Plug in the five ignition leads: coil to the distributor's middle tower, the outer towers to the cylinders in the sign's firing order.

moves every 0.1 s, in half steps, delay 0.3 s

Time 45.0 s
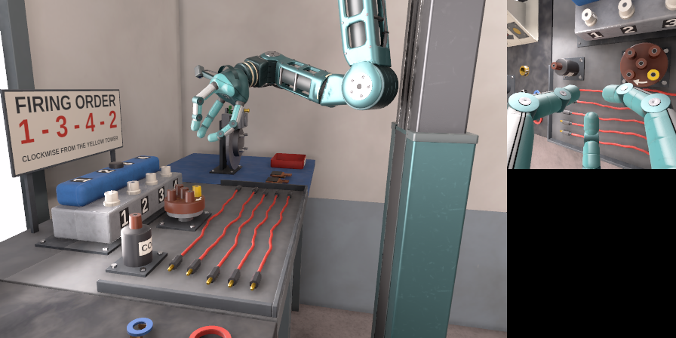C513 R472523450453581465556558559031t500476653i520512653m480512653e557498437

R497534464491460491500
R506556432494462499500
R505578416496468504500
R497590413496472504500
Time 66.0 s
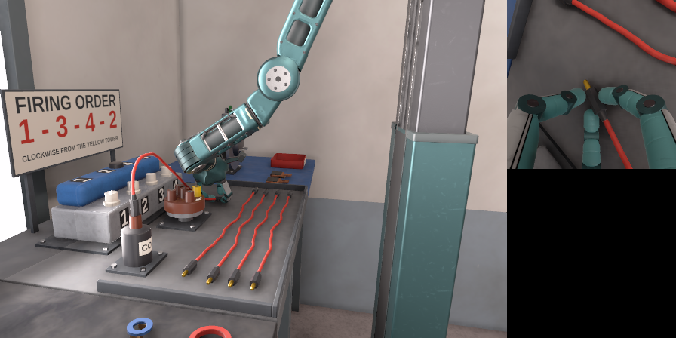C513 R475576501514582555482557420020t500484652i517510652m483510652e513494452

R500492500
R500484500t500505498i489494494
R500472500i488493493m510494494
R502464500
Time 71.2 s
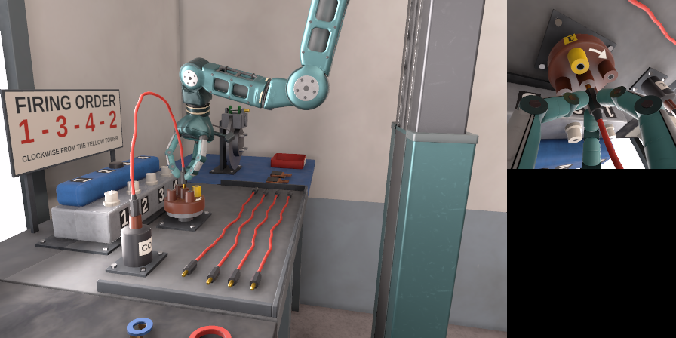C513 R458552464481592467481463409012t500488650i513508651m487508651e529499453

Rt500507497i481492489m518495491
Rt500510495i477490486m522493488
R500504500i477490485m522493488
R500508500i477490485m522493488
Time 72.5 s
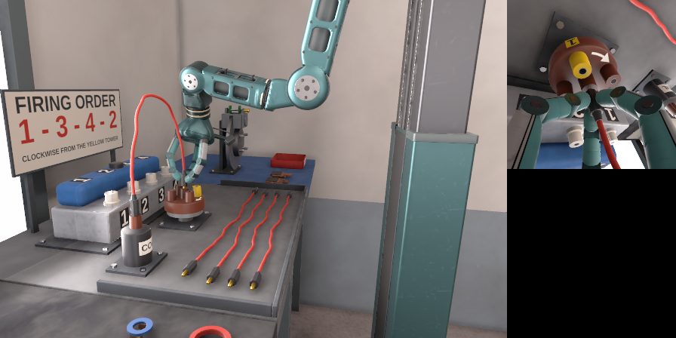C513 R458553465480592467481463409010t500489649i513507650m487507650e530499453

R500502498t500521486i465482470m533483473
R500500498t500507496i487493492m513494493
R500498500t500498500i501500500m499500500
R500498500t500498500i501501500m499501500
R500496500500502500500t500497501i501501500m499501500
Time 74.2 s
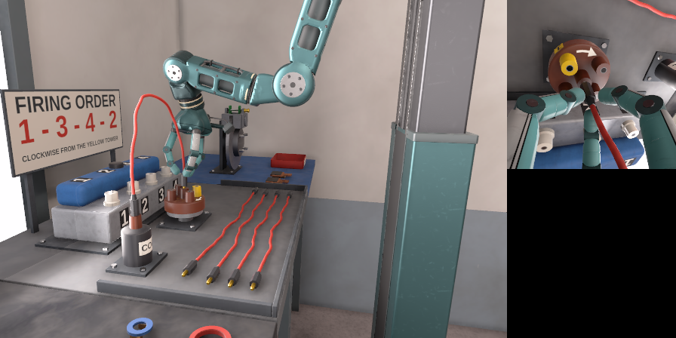C513 R458549464486596474449470419015t500484651i513508651m486508651e522497453

R500504500t500516492i481489487m519489488
R500504500t500513494i486492490m514492491
R502510502t500510496i488493493m512493493
R502518502t500511495i487493492m513493492
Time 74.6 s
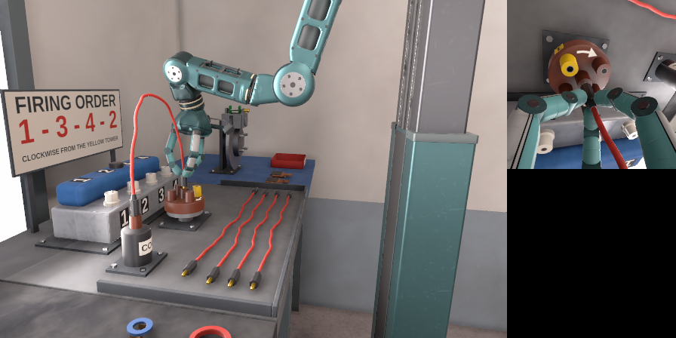C513 R458549464486596474449470419008t500487651i509505650m490506650e522497453

R502524502
R502530500t500507497i492495496m508495496
R502534500t500502499i497498499m503498499
R502536500
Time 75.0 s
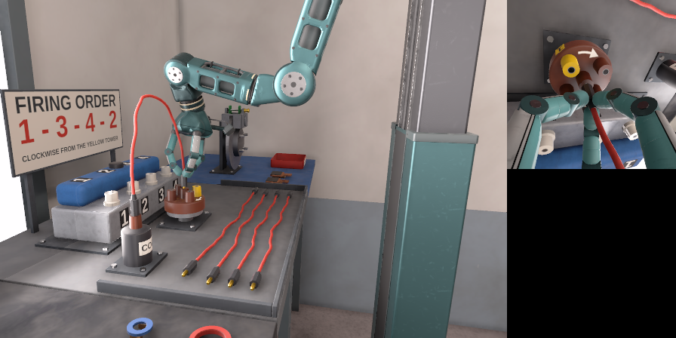C513 R458550464485595474450470419007t500487651i509505650m490506650e522497453

R500534502
R502536502
hold
hold
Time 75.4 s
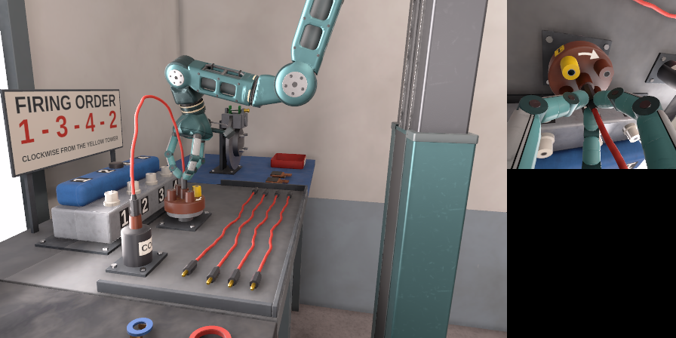C513 R458552464484595474450469419008t500487651i510506649m490506649e522497453

R502518500i496498500
R500504498
R500500498
R500500500t500503499i497498499m503499499
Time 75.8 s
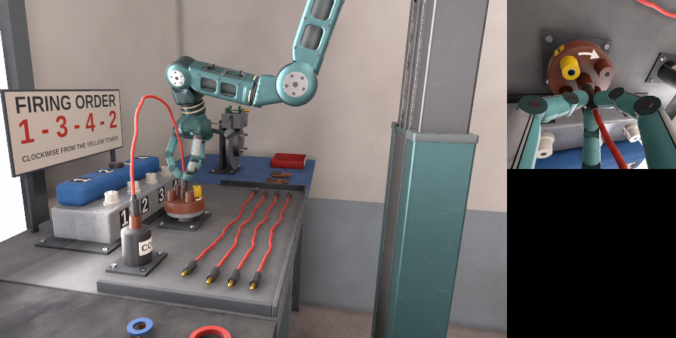C513 R458552464484595474450469419009t500486651i510506649m489506649e522497453

R502500500t500501499i499499499m501500499
Rt500500499i500500499m499500499
R500500500t500499499i501501499m499501499
Rt500498500i502501500m499501500
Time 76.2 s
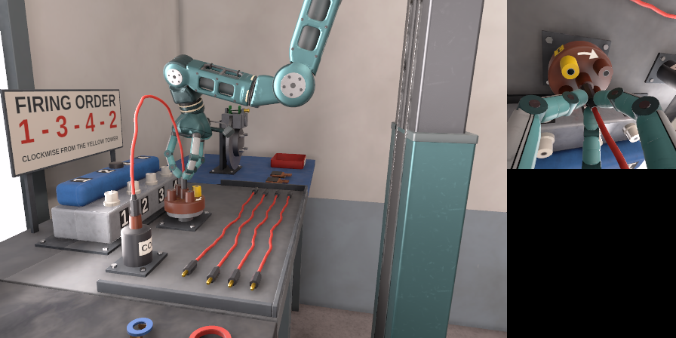C513 R458551464485595474450470419010t500486651i510506650m489506650e522497453

Rt500497500i502501500m498501500
Rt500494501i505503501m495503501
Rt500494501i506504502m494503502
Rt500495501i506504502m495503502
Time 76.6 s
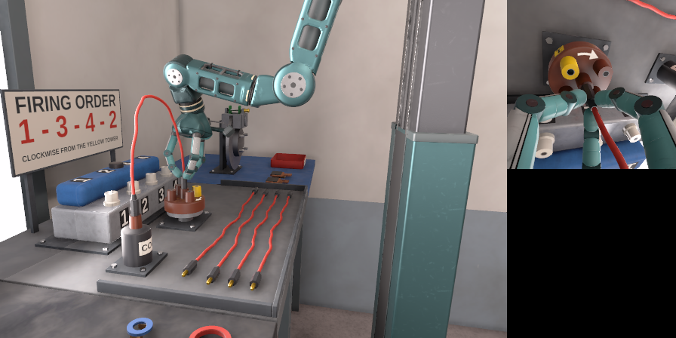C513 R458551464486596474449470419013t500484651i512507650m487507650e522497453

Rm496502502
Ri503502501
R502496504498500502500
R507490511496500504500m499501500
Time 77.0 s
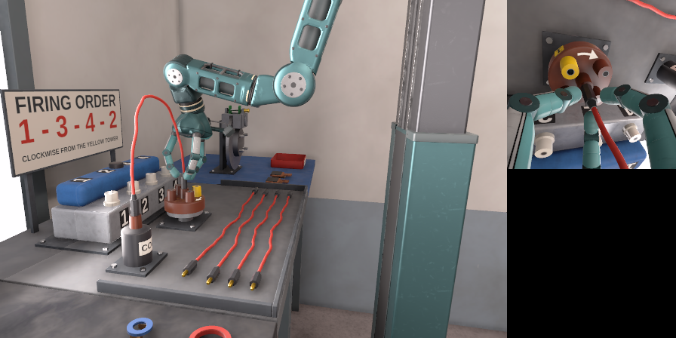C513 R458551464486596474450470419027t500477652i518511652m481511652e522497453

R518474526489500507500
R527464540487500511500t500499500i501501500m499501500
R532476551497496512500
R533498555511494513500
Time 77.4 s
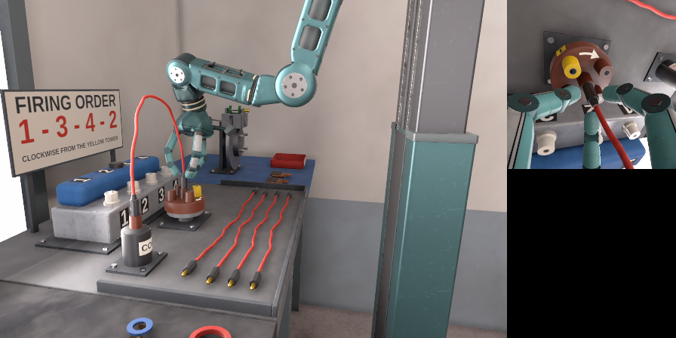C513 R460548466483594470450466420030t500477652i520512652m480512652e524498454

R537522559527490510500
R545536562538490507500
R553536563543492494500
R557528563544496480500
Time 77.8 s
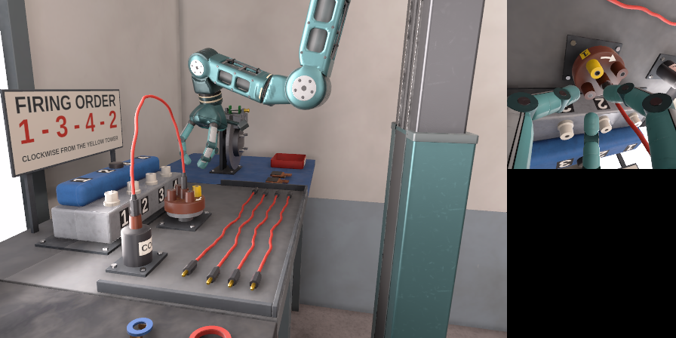C513 R466547478476594475457467416032t500476652i521512652m479512652e533499454

R555516563545500470500
R553506563543504466500
R551504563543504466500
R551512563545500470500
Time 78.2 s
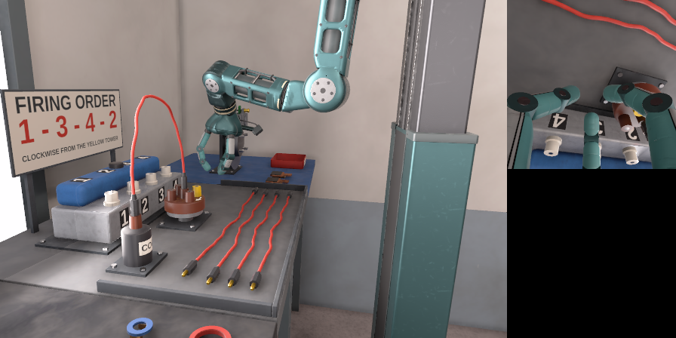C513 R478553492488599504459499409032t500476652i521512652m479512652e540500451

R553524559547496470500
R552536555545496470500
R538540547538498473500
R525540540532502479500
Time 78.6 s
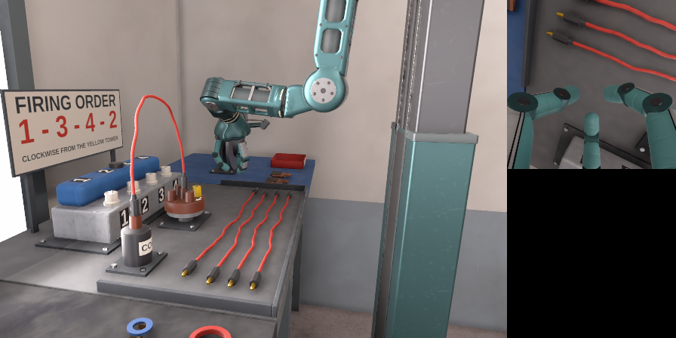C513 R490555506510593535463537415032t500476652i521512652m479512652e540500451

R514536529523504488500
R508528521513504493500
R505516510
hold
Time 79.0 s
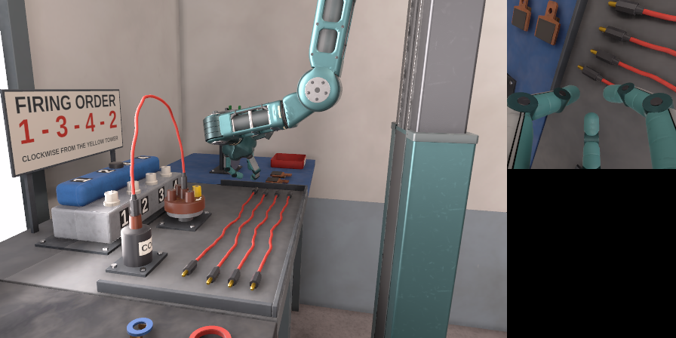C513 R496563515524579556470561427032t500476652i521512652m479512652e534500452

hold
hold
R511524517500502500500
R519546534
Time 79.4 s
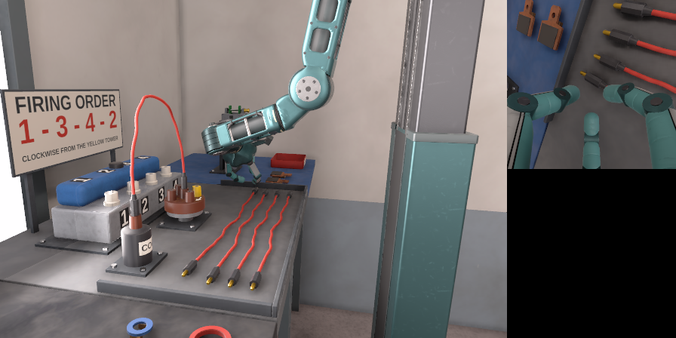C513 R497565517526578557470563428032t500476652i521512652m479512652e532499453

R519548536
R514540527
R508528519
R505518510t500502500i498499500m502499500
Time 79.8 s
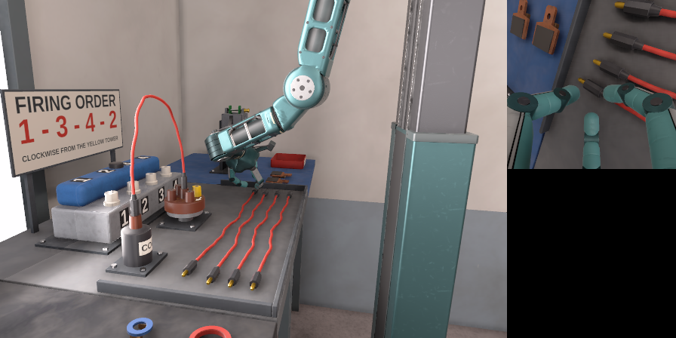C513 R500572522526578557469563428032t500476652i521512652m479512652e528498456

R504510504t500507500i494496500m504498500
R500506502t500509500i492495500m504498500
R500506500t500504500i497498500m503498500
R502506500t500504500i496498500m503498500
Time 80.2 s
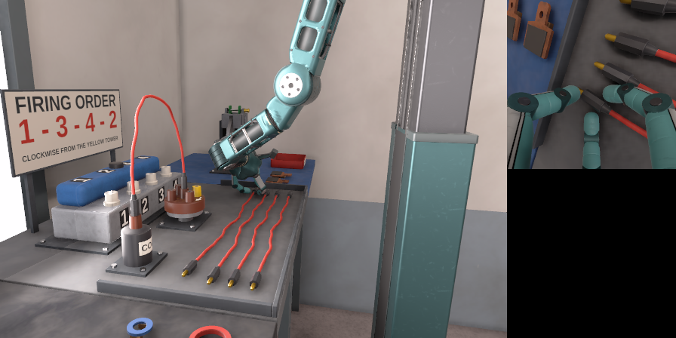C513 R501577525526578557469563428027t500479652i519511652m481511652e524497459

R502506500t500501500i498499499m501500500
Rt500504498i494497497m504498498
R502508500t500506497i490494495m508495496
Rt500507496i489493494m510494495
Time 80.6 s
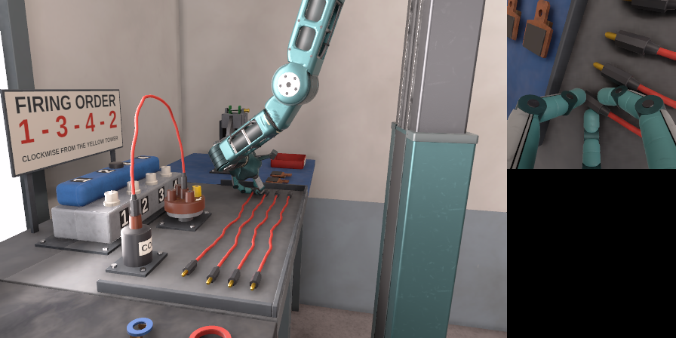C513 R501577525526578557469563429016t500485652i514508652m485509652e523497459

hold
Rt500505498
R502500498
R502490498
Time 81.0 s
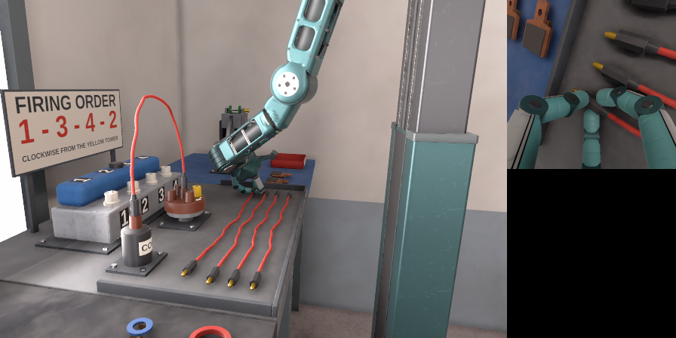C513 R501577525526578557469563429013t500488650i513508651m486508651e523497459

R502474500t500503499m510494495
R502462500i489494494m511494494
R502472498i489494494m512494494
R500488498t500500499i489495494m512494494
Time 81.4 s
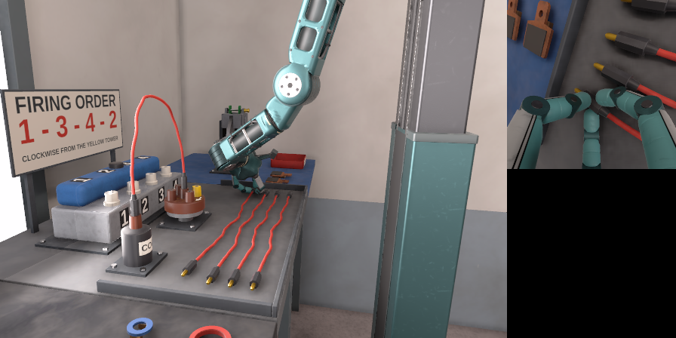C513 R501575525526578557469563428011t500490649i513507651m485509651e526498458

Ri489495495m512494494
Ri488495494m512494494
Rt500501500i488495494m512495494
Ri488495494m512495494
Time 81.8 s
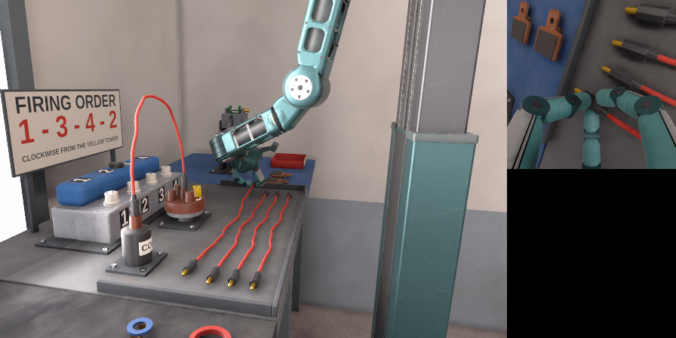C513 R501571525526578557469563428011t500490649i513507651m485508651e529499456

R500490498498500502500i488496494m512495494
R497470492492500505500i488496494m512495494
R493454485481500508500i488496494m512495494
R488448477473500512500t500500501i488496494m513495493
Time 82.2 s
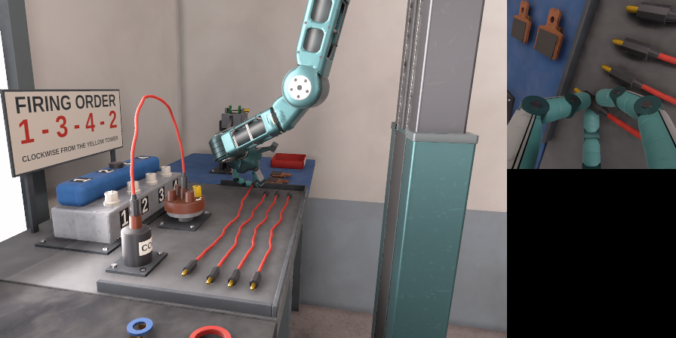C513 R501571525526578556469562428011t500490649i513507651m485508651e530499456

R482450472469502513500i488496494m513495493
R476454470467504513500i487496494m513495494
R473458466465504513500i487496494m513495494
R471462463465506513500i487497494m513495494
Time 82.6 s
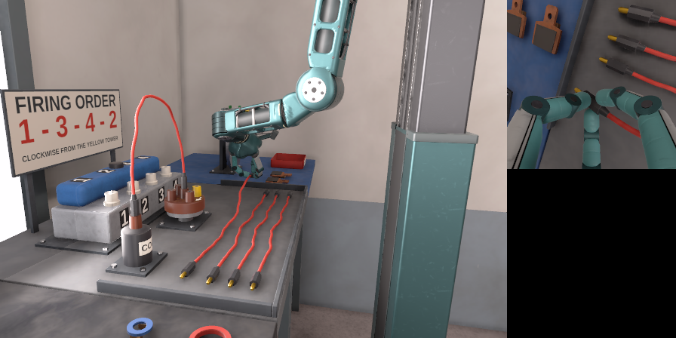C513 R499561520519589542464546419011t500490650i513507651m485508651e537500452

R471466461467508513500t500500499i487497494m513496493
R471468457467508513500i487497494m513495493
R472472453465506513500i487497494m514495493
R470474453465506511500i487497493m513496493
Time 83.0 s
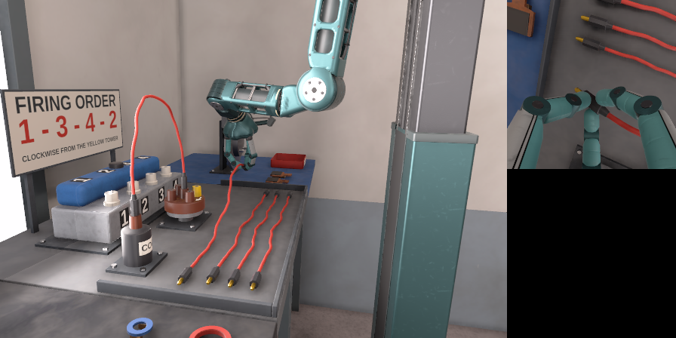C513 R492553511511598518457521412011t500490650i513507651m485508651e536500454

R468478453465508511500t500500501i487497494m513496494
R466482451465506513500t500499501i487497494m513496493
R466486451465504515500i487497494m513496493
R468490451467504515500i487497494m513496493
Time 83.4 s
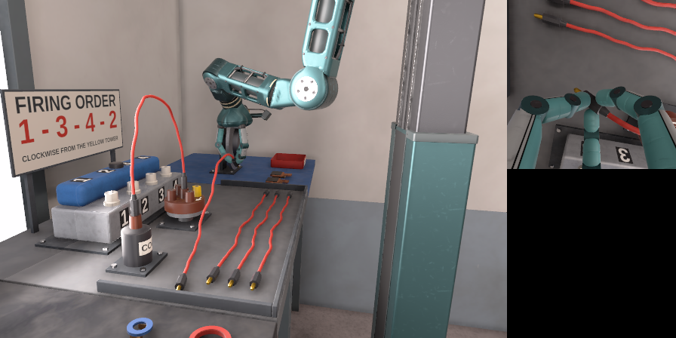C513 R486548501503600492452495412011t500490649i513507651m486508651e532499456

R468492455468504517500i487497494m513496493
R467496457468504519500i487497494m513496493
R469500457466504519500i487497493m514496493
R471502457466504517500i487497493m514496493
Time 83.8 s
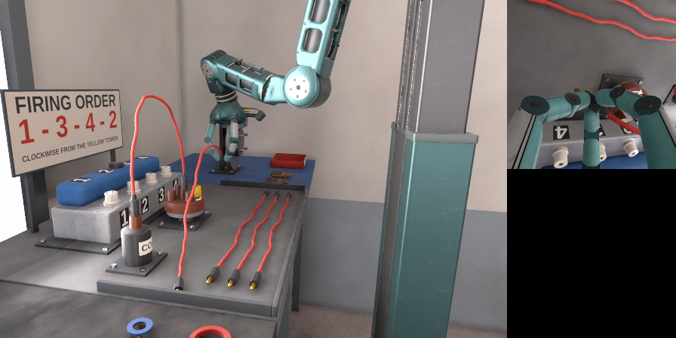C513 R478545490491595469452468418012t500489650i513507651m485508651e529498458

R473500460466504517500i487498493m514496493
R475498462467504515500i487498494m513496493
R479498462465504511500i487498494m513496493
R481500462463504507500i487498494m514496493
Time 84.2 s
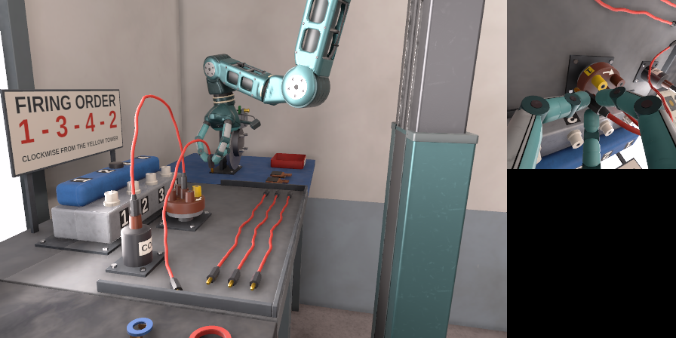C513 R472545480479582448456444430012t500489650i513507651m486508651e529498460

R485506467469504505500i487498494m514496493
R490514475480502502500i487498494m514496493
R495514484490500499500i487498494m514496493
Ri487498494m514496493
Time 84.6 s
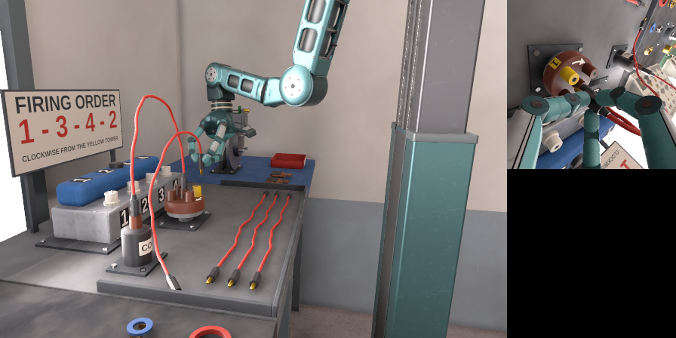C513 R468544472472566430458426448012t500489650i513507651m486508651e528498462

R500502498t500499501i487498494m514496493
Ri487498494m514496493
R500500500i487498494m514496493
R496506500i487498494m514496493
